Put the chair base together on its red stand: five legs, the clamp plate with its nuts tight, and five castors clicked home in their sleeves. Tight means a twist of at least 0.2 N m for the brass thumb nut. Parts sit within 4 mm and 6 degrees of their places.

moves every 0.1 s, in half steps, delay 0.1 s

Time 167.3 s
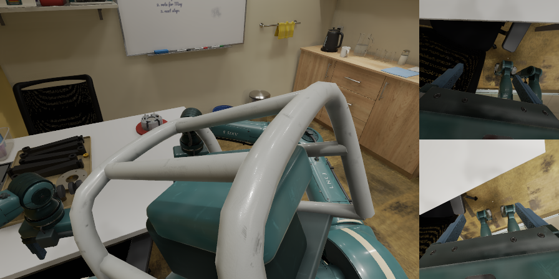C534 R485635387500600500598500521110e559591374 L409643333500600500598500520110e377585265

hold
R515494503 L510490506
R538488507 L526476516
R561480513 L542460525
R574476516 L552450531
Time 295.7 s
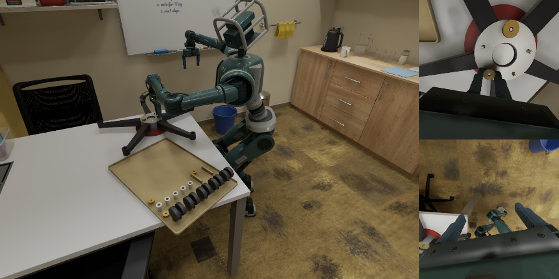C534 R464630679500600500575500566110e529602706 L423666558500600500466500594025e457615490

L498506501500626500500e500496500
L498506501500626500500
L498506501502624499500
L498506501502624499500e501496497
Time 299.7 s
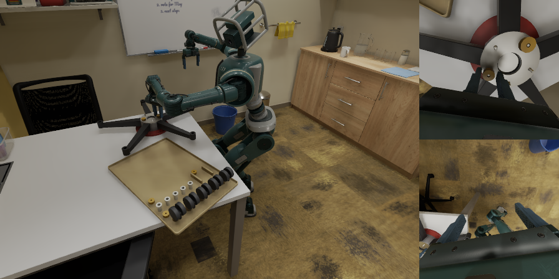C534 R464630679500600500575500566110e529601706 L422667558500600500405500532033e457617491

L500500500500476500500
L500500500500566500500e498492501
L499500498500614500500
L497500499500624500500
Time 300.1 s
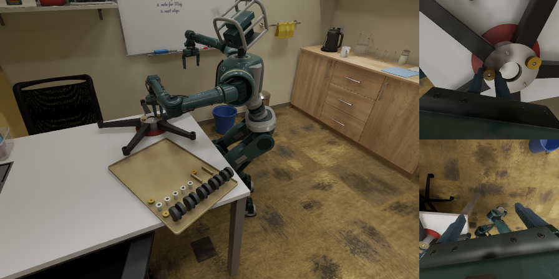C534 R464630679500600500575500566110e529602706 L423667558500600500405500532025e457616491

L497500499500626500494e501494497
L497500499500624500500
L497500499500624500500e501492497
L497500499500626500500
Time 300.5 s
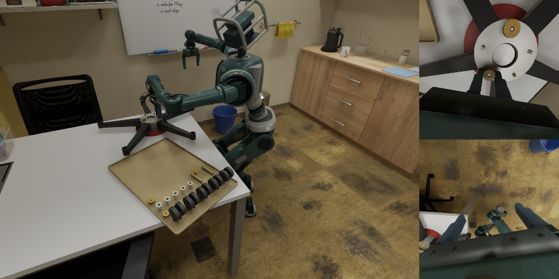C534 R464630679500600500575500566110e529601707 L423667558500600500466500594025e457615490

L497500499500626500500
L498500501500624500500e498488501
L498500501500624500500
L498500501500626500500
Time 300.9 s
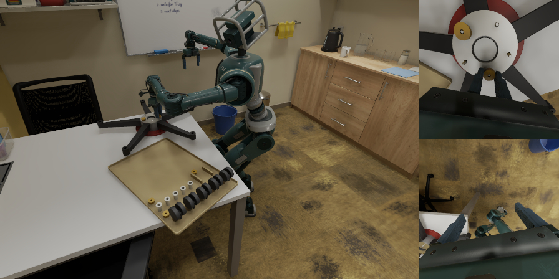C534 R464630679500600500575500566110e529601707 L423667557500600500561500579025e457614490

L498500501500626500500
L498500501502624499500e501494497
L498500501502624499500
L498500501500626500500
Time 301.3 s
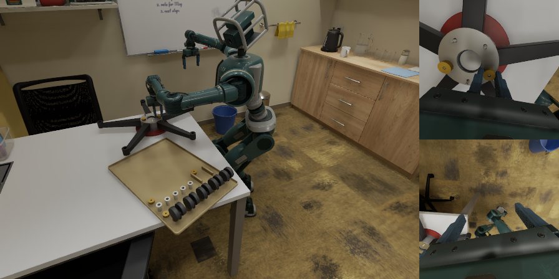C534 R464630679500600500575500566110e529601707 L423667557500600500599500512025e457613490

L498500501500626500500
L498500501500624500500e497492504
L498500501500624500500
L498500501500624500500
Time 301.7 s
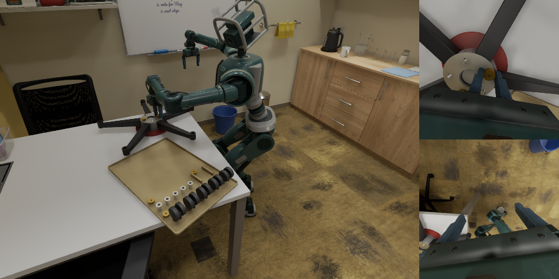C534 R464630679500600500575500566110e529602706 L422667557500600500563500423025e457612490

L498500501500624500500e500494500
L498500501500626500500
L500500500500626500500
L500500500500616500500
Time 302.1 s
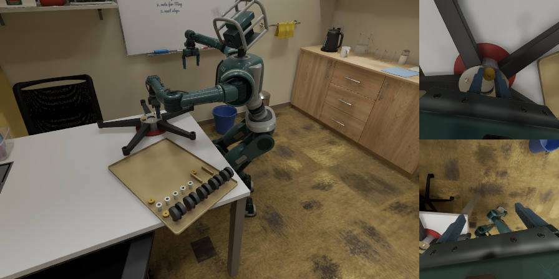C534 R464630679500600500575500566110e529601706 L422667558500600500490500401025e457612490

L500500500500574500500
L500500500500530500500
hold
hold
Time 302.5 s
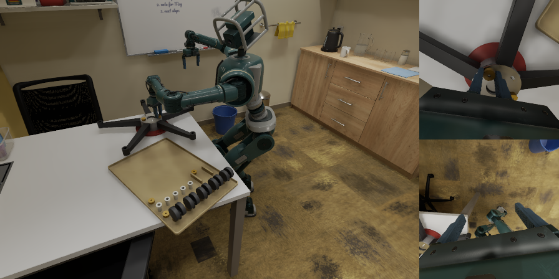C534 R464630679500600500575500566110e529601707 L422667558500600500448500415025e457612490

L500500500500450500510e500496500
L500500500500400500508
L500500500500378500500
L500502500500376500500e500502500
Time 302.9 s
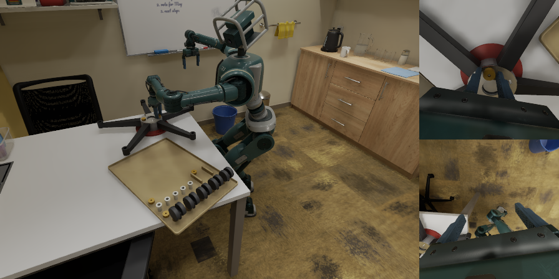C534 R464630679500600500575500566110e530601707 L422667558500600500491500400033e457612490

L500500500500376500500
L500498500500376500500
L500500500500374500500e500500500
L500500500500374500500
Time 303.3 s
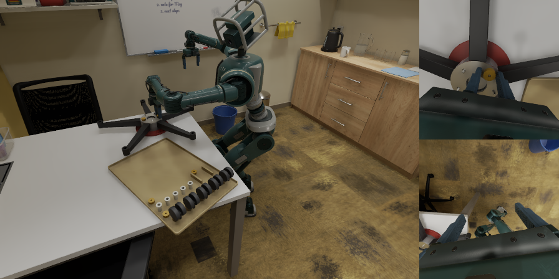C534 R464630679500600500575500566110e529601706 L422667558500600500572500430033e457613490

L500500500500376500500
L500500500500376500500
L500502500500376500500e500500500
L500500500500376500500
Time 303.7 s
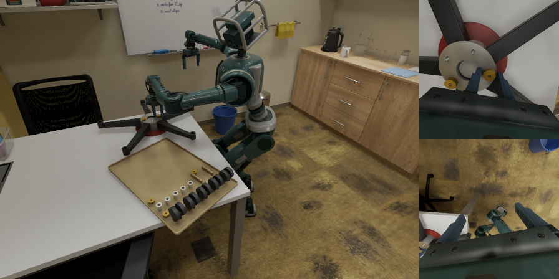C534 R464630679500600500575500566110e529602706 L422667558500600500599500512033e457613490

L500500500500374500500
L500500500500376500500
L500500500500376500500
L500500500500376500500e500500500
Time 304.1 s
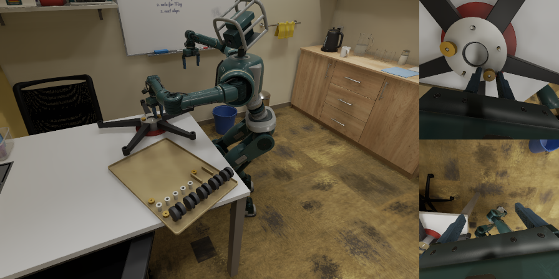C534 R464630679500600500575500566110e529602706 L422667558500600500552500585033e457615490

L500500500500376500500
L500500500500374500500
L500502500500374500500
L500500500500376500500
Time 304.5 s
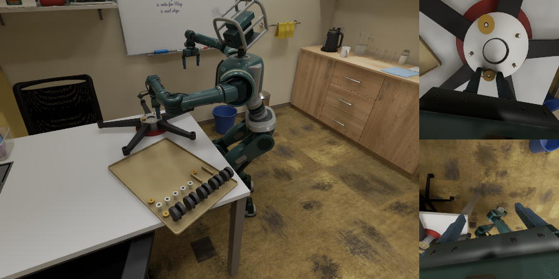C534 R464630679500600500575500566110e529601706 L422667557500600500465500594033e457616490

L500500500500376500500e500500500
L500500500500376500500
L500498500498376501500
L500500500498392501487
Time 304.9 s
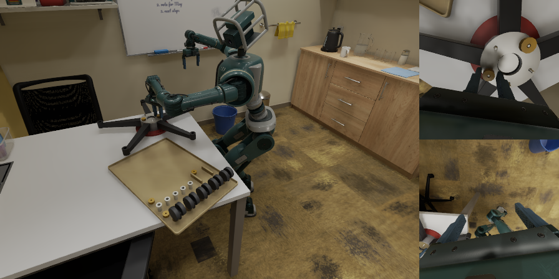C534 R464630679500600500575500566110e529601707 L422667557500600500402500521033e457616491

L500500500500476500500
L500500500500566500500
L498500501501614502500e499488498
L498500501500624500500
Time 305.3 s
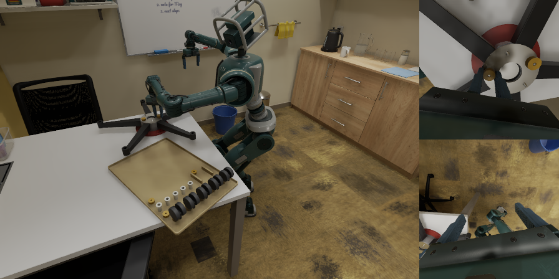C534 R464630679500600500575500566110e529601707 L423667558500600500405500532025e457616491

L498500501502626499494
L498500501500626500500
L498500501500626500500e501494497
L498500501500626500500
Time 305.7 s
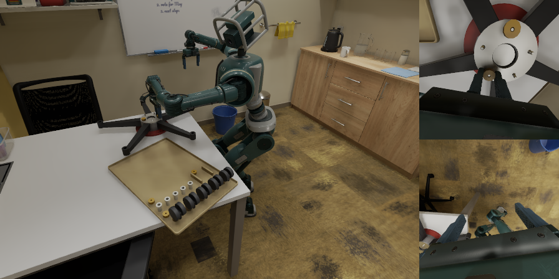C534 R464630679500600500575500566110e529601707 L423667558500600500466500594025e457615490

L498500501500626500500
L498500501500626500500e498490501
L498500501500626500500
L498500501500626500500
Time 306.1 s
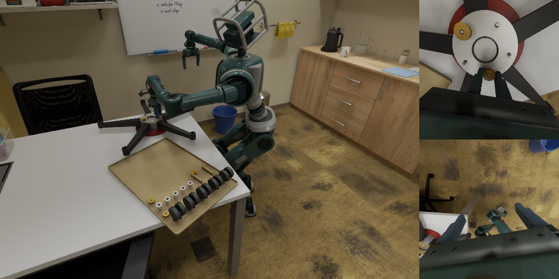C534 R464630679500600500575500566110e529602706 L423667557500600500561500579025e457614490

L498500501500626500500e500494500
L498500501500626500500
L498500501500626500500
L498500501502624499500e501494497
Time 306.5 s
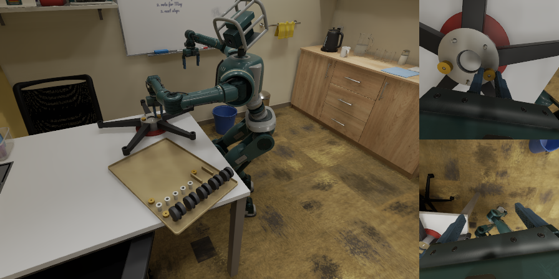C534 R464630679500600500575500566110e529601707 L423667557500600500599500512025e457613490

L498500501502624499500
L498500501500624500500
L498500501500626500500
L498500501500624500500e500496500
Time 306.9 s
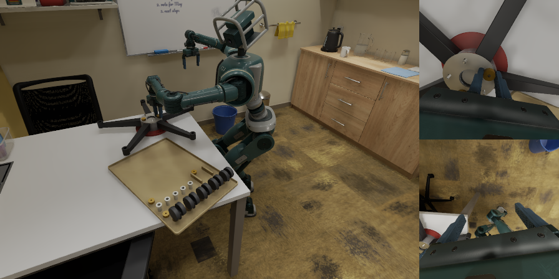C534 R464630679500600500575500566110e530601707 L423667558500600500563500423025e457613490

L498500501500624500500
L498500501500624500500
L498500501500626500500e501492497
L498500501500610500510
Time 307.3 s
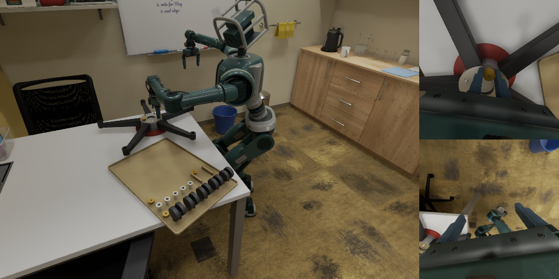C534 R464630679500600500575500566110e530601707 L423667558500600500479500402025e457612490

L498500501500526500508
L500500500500434500500
L502500499500384500500
L500500500500376500500e500502500
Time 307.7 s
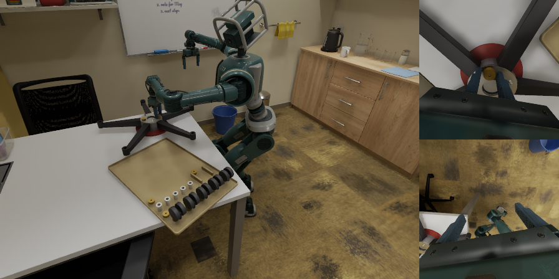C534 R464630679500600500575500566110e530601707 L422667558500600500490500400033e457612490

L500500500500376500500
L500500500498376501500
L500500500498376501500e500498500
L500500500500374500500
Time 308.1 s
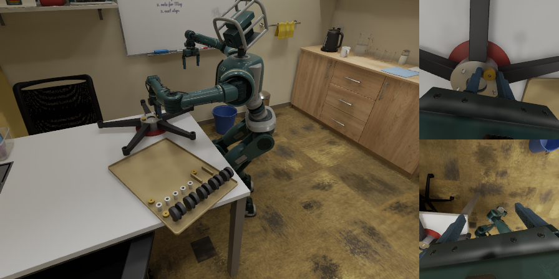C534 R464630679500600500575500566110e529601707 L422667558500600500571500430033e457613490

L500500500500374500500
L500500500500376500500
L500500500500376500500e500502500
L500500500500376500500
